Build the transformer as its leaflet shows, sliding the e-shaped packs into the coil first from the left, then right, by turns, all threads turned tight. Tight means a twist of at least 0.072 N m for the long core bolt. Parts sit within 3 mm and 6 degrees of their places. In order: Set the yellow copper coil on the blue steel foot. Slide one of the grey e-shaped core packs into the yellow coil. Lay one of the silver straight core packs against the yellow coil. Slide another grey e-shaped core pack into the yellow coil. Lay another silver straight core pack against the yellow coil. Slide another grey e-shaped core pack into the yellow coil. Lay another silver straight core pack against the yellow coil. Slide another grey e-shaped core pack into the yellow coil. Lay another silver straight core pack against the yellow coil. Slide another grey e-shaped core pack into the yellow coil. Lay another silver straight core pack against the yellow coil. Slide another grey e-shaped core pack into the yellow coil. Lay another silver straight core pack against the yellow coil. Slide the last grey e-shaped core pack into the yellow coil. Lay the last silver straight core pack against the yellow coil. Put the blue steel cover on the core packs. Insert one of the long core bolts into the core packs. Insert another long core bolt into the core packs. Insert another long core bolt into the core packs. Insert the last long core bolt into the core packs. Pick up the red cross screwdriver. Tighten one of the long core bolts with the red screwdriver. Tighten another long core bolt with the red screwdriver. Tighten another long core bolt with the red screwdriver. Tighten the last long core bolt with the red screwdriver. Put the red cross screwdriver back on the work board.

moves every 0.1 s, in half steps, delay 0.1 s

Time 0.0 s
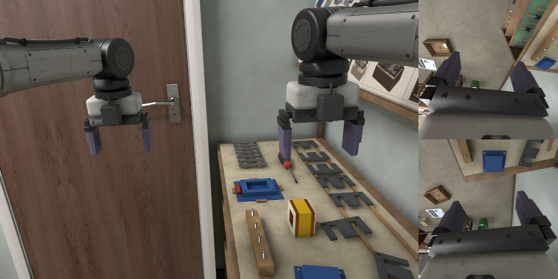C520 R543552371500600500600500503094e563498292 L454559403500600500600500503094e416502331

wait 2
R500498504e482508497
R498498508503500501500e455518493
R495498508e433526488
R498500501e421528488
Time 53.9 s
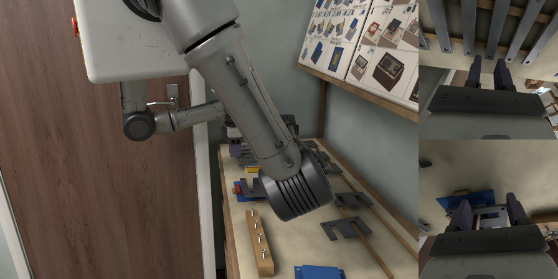C520 R544614452500600500502500400063e534565370 L518614520500600501503501400026e439573500

R499500532
R499498534
R498500529
R498500523
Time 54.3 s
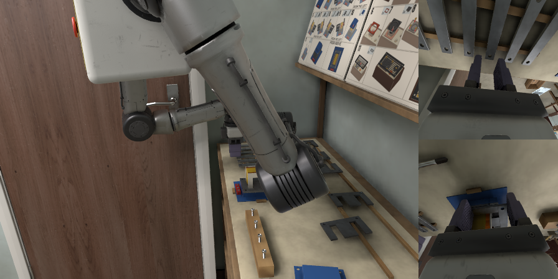C520 R544614458500600500502500400063e534565377 L518614520500600501503501400026e439573500

R499500515
R501500509
hold
R500500500
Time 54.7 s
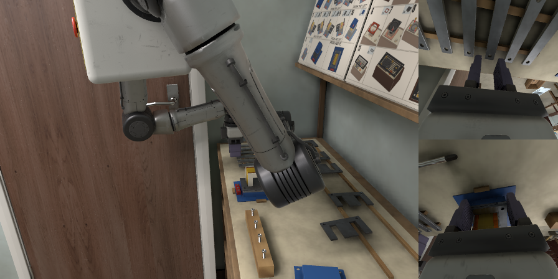C520 R544614460500600500502500400063e534565379 L518614520500600501503501400026e439573500

hold
hold
L500508500498500499500
L503514499
L501516498
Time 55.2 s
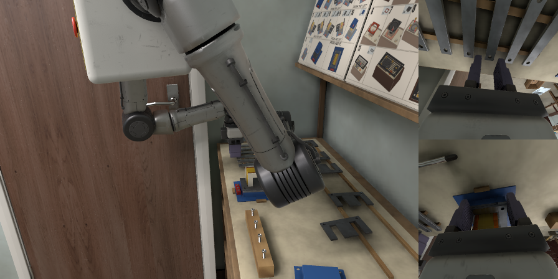C520 R543614460500600500502500400063e534565379 L519616520500600500503500400026e439573500

L501512498
L500508500
hold
hold
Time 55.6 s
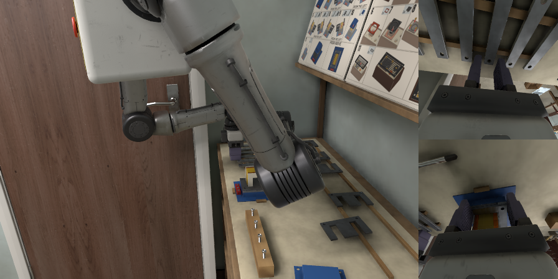C520 R543614460500600500502500400063e534565379 L519618519500600500503500400026e439573500

R500500500500500500510 L500500500499500502474
R500500500500500500508
L500500500500500500500
hold
hold
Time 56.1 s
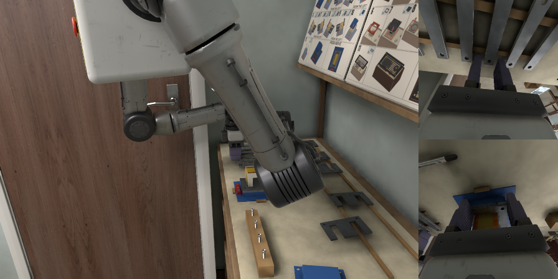C520 R543614460500600500502500400063e534565379 L519618519500600499503499400019e439573500

hold
hold
hold
R502498501
R504490501 L501494498
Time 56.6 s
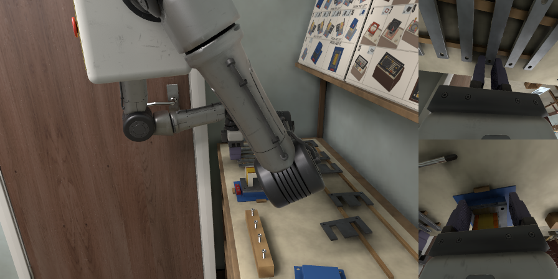C520 R543614460500600500502500400071e534565379 L519618519500600499503499400015e439573500

R510482497500500500506 L500486494
R524476481 L498478476
R542476460499500497500e530486462 L497474454499500502500
R559484434499498496500 L496474427499500504500
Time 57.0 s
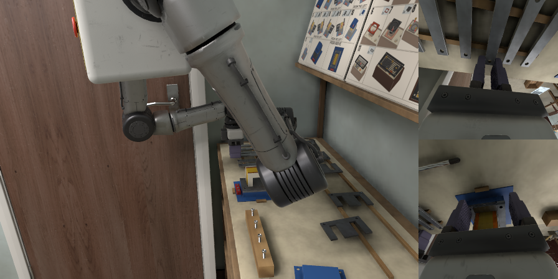C520 R547610458500600500502500400074e537563375 L518614516500600500503500400015e439574498

R574494416500498494500 L494476409501500504500
R577502409500498494500 L491480399501500504500
R573504407500498494500 L490482397501500504500e497506437
R575504410500498494500 L493482400501500504500
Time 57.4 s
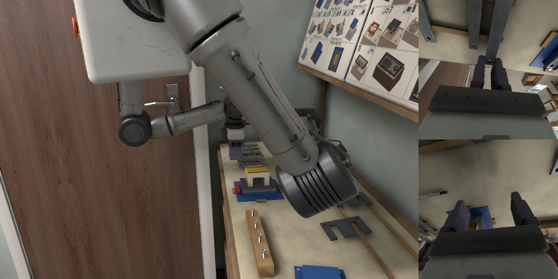C520 R562609441504600500504500400077e542559359 L517610497497600500503500400015e438575487

R577504409500496494500 L495484401499500504500
R576508410500496494500e517470429 L496492409499498504500
R571512413500498494500e515470435 L498500421
R565510423500498494500e511472446 L502508441499500502500
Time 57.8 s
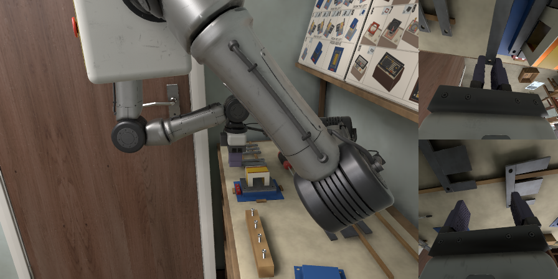C520 R578610422509600501506500400077e546553344 L516607477494600500504500400015e438575476

R554508437 L505514463
R534508463 L506514483
R516510485501500498500 L505510491
L503504497
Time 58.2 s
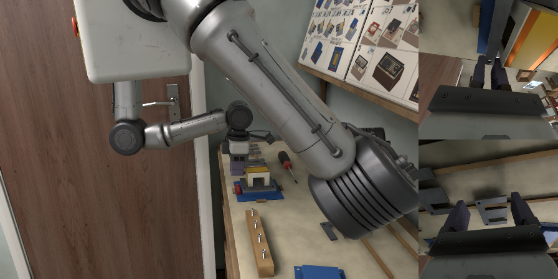C520 R587612411511599501507500400077e546550338 L517610470493600499504500400015e439575473

hold
R500500500
hold
R500502500
R500506500 L502502501
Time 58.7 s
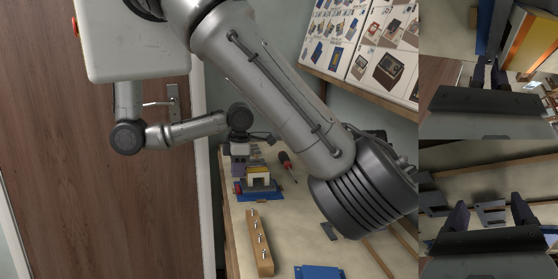C520 R588613410511599501507500400077e546550338 L517610470494600499504500400015e439575473

R500510500498500499500 L503506499
R502514501 L504508499501502503500
R502516501 L504510499
R502514501 L504508499
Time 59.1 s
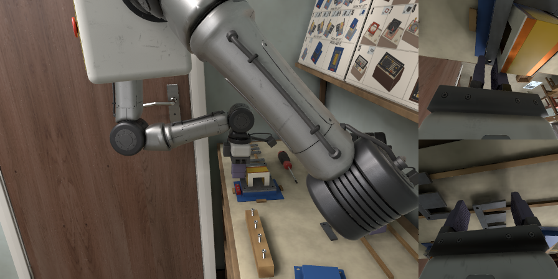C520 R588615410512599500507499400077e546551340 L518611470492600500503500400015e440575473

R500510500 L501506498
hold
R502502501
hold
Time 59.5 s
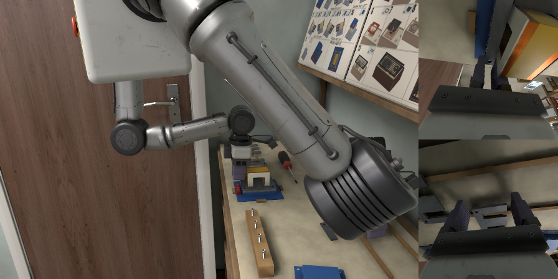C520 R588617410512599500507499400077e546551340 L518612470493600500503500400015e440575473

R500500500500500500460 L500502500499500502510
R500498500500500500460 L500502500499500502507
R500500500500500500460
hold
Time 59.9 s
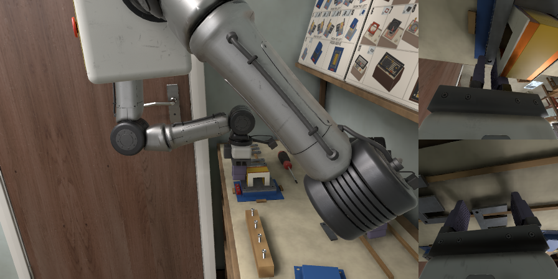C520 R588617411512599500507499400073e546551340 L518612470493600500503500400022e440575473

R500500500500500500460
R500500500500500500490
R500496500500500500490 L498496499
R499492502500500500490 L496486501
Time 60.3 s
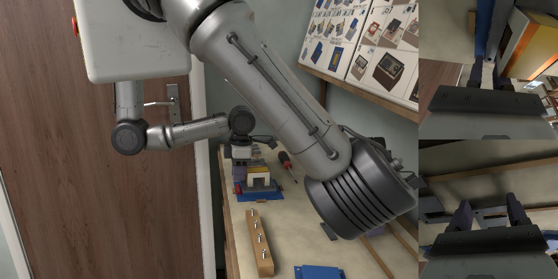C520 R588617411512599500507499400063e546552340 L518612470492600500503500400022e440575473

R495484509 L490474505
R489480519499500502500 L486464514
R478476537 L490466541501500498504
R467474558501502504500 L501478575
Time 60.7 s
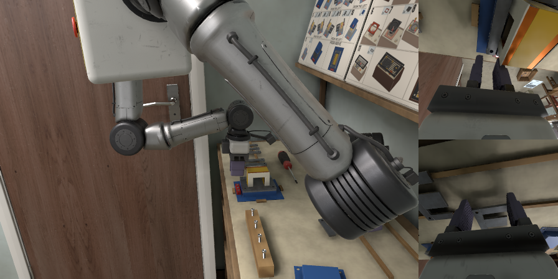C520 R586614413511599500507499400063e546552342 L516607472492600500503500400022e438575475

R457472572 L513492602501500498500
R454468581 L520500611499500497500
R452462583499500504500e508510560 L526506613499500496500
R452458581500502506500e509508565 L528510612
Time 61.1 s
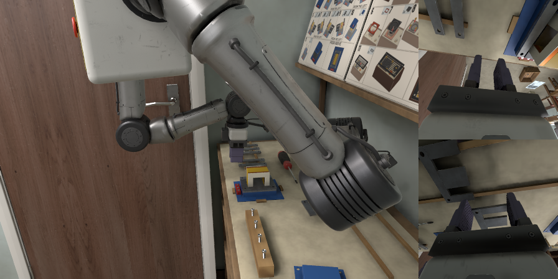C520 R577608428510600500506499400063e547555353 L518605492494600499503499400026e442576487

R455454579e506508566 L534510612
R452456581501502504500e501508570 L540508610501500496500
R461466562 L534506584
R480484531 L517502542
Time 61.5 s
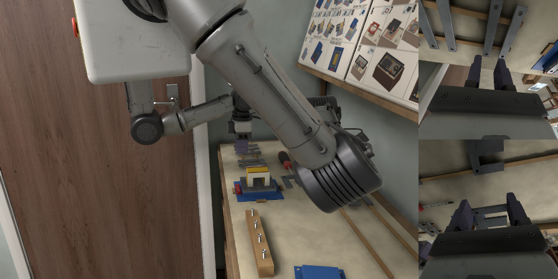C520 R567599445507600500505500400063e547556366 L526607515497600500503500400026e449574499

R497496503
hold
hold
hold
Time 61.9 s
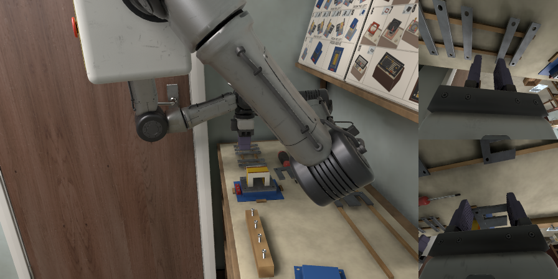C520 R566598447507600500505499400063e547556367 L527607518497600500503500400026e449574500

R499498502
R499500502
hold
hold
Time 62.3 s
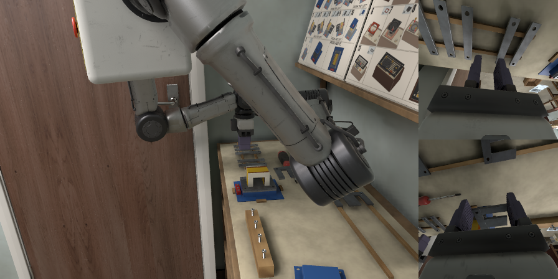C520 R566598447506600500505500400063e547557367 L527607518497600500503500400026e449574500

hold
hold
hold
L504498501501500498500e507504481
R500498500499500502500 L508496503e517508457
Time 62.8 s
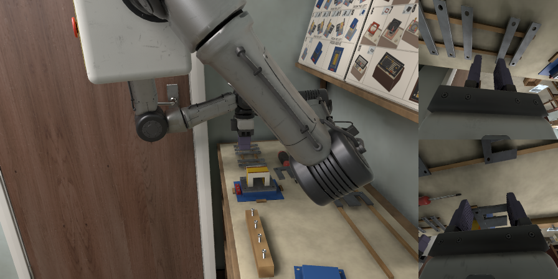C520 R566598447507600500505500400063e547556367 L527607518497600500503500400026e450574499

L509496503501500498500e527510437
L506498502e531508424
L496502499e530506422
L491504495499500502500e524502432
